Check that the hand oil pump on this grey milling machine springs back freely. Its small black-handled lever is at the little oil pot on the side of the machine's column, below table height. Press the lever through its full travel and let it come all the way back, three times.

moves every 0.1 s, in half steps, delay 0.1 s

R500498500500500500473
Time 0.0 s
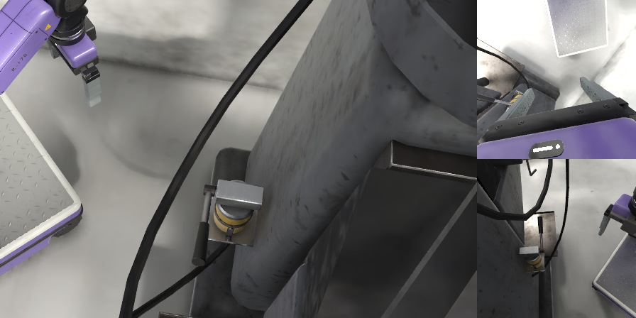C565 R466779414500600500439500580110e409742359

R508504491502502496500
R523510477503506490460
R540520461508510484460
R558528444512512476460
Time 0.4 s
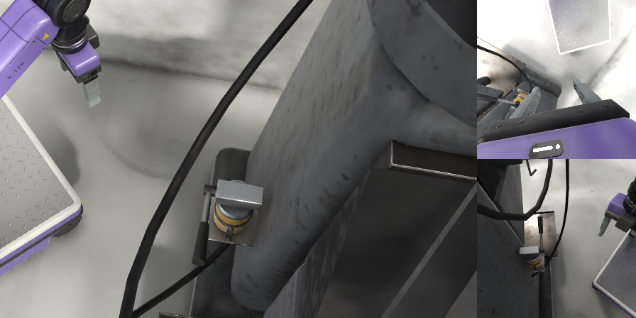C565 R470781410505600502442501581068e406745359

R568532434512514473467
R571534432511514471460
R571534432512514470500
R571532432511514469500e469572532
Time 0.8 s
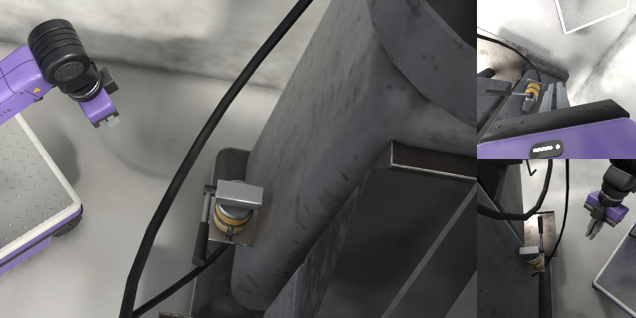C565 R484789396525596510451503587000e396758363

R571532432511514469500e479570534
R571532432512516470500e486564534
R570532430512516470500
R571532432509516470500
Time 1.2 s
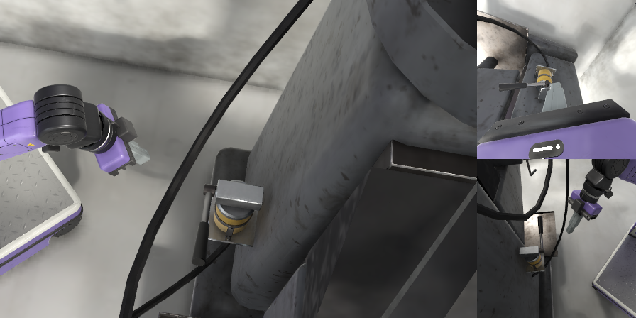C565 R500797381546587516462503592000e392772370

R571530432508516468500
R573526431509518470500
R574524432509518470500
R575522431508518471500e532540528
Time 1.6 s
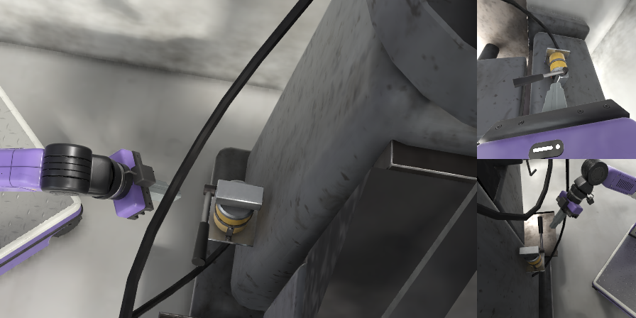C565 R516804366566574516474503597000e393782376

R572518433506520472500
R569516439506520475500
R559510449506516478500
R544504463505512484500
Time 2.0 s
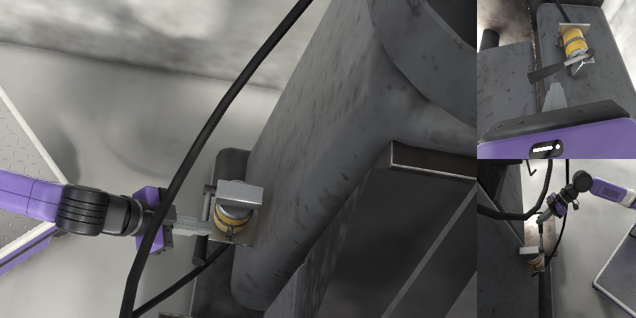C565 R531809352580559510487501599000e401788380

R527500476503508490500
R511498491499504496500
hold
hold
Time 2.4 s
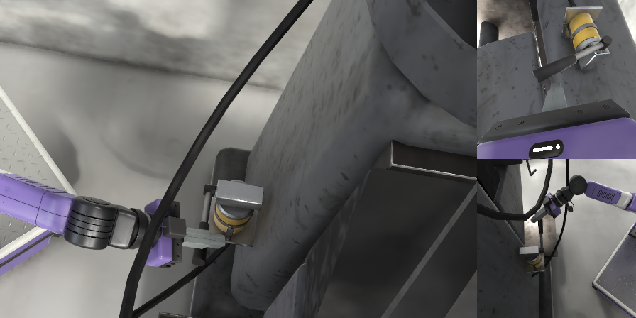C565 R536809347584554507492500600000e405789381

R500496500
hold
hold
R498494501
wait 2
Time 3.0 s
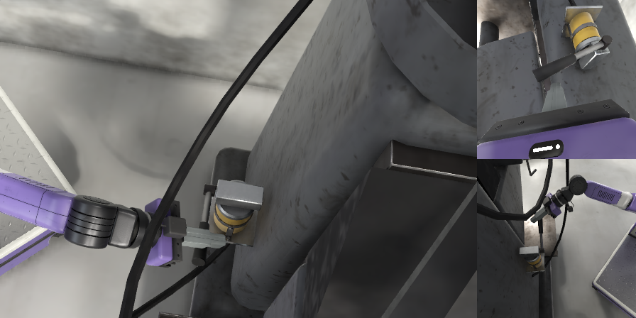C565 R536809347584554507492500600000e405789381

R500500500
R495520491
R491546482
R491570479
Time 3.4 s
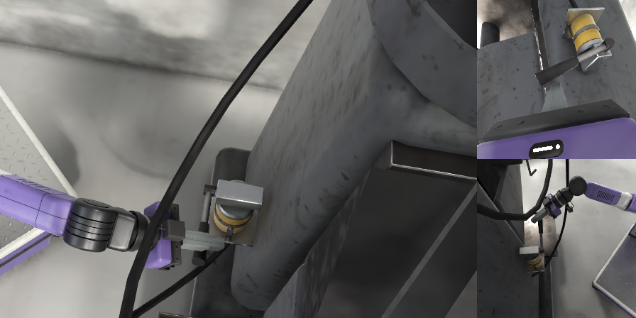C565 R536812346584554507492500600000e405790381

R495588481e513524523
R495602491
R498600504
R498590514
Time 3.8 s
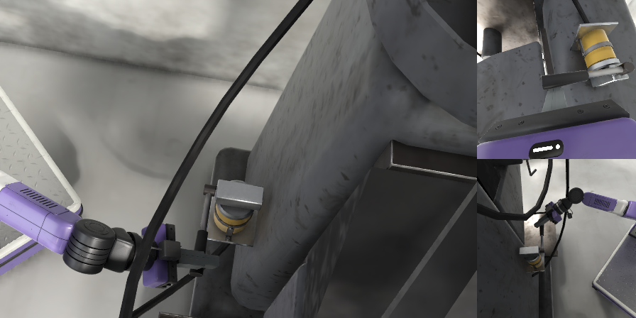C565 R535829342585553506492501600000e407794385

R499580521
R498566524
R498554524
R500542523
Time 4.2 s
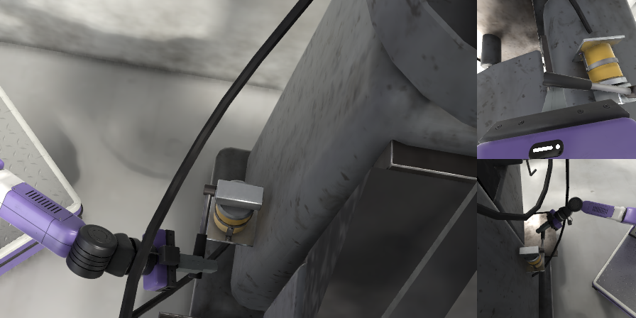C565 R535840343585552506493501600000e408797389

R500538523
hold
hold
R498512514
R498484504
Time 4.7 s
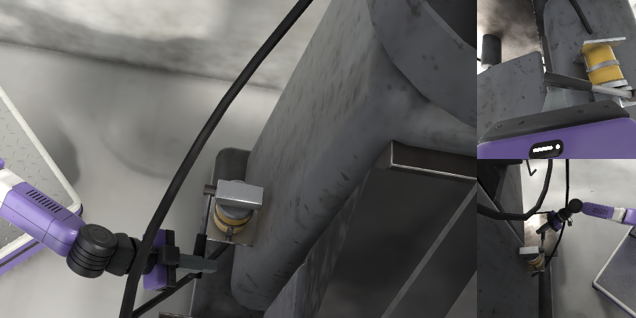C565 R535841344585552505493501600000e409798390

R496448498e493488485
R496428501e491484482
R497416510e487480480
R496412518e485480481
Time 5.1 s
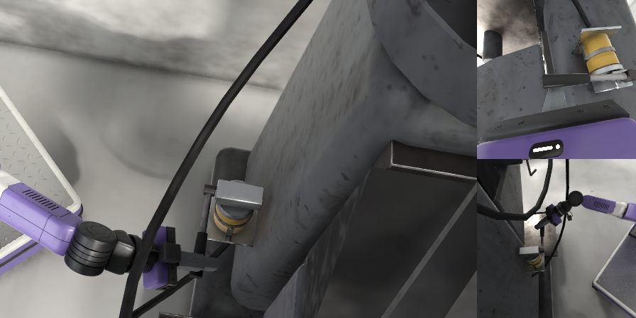C565 R535829342584553506492501600000e407794386

R498424524
R499440521
R499466511
hold
